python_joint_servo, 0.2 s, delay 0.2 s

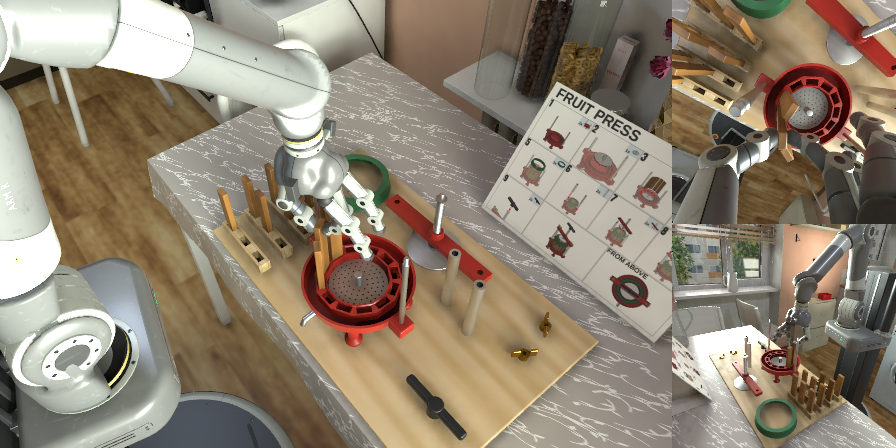R joints -17 5 -2 125 -20 57 51, 461 89 207, 5 -5 -100, 67 -74 7, 6, tips 0 -18 175, 30 94 176, 0 11 177, -30 95 176. Torso joints 707. Camera 265 -472 899, 24 60 -76, 90 -42 -5
arm.servo_j([-0.289, 0.090, -0.031, 2.177, -0.341, 0.987, 0.882])
arm.gripper.move(0.006)
arm.move_thumb(0.000, -0.018, 0.175)
arm.move_index(0.030, 0.094, 0.176)
arm.move_middle(0.000, 0.011, 0.177)
arm.move_ring(-0.030, 0.095, 0.176)
torso.move(0.707)

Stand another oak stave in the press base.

arm.servo_j([-0.288, 0.118, -0.031, 2.196, -0.326, 0.928, 0.904])
arm.gripper.move(0.000)
arm.move_thumb(0.000, -0.001, 0.168)
arm.move_middle(0.000, -0.015, 0.164)
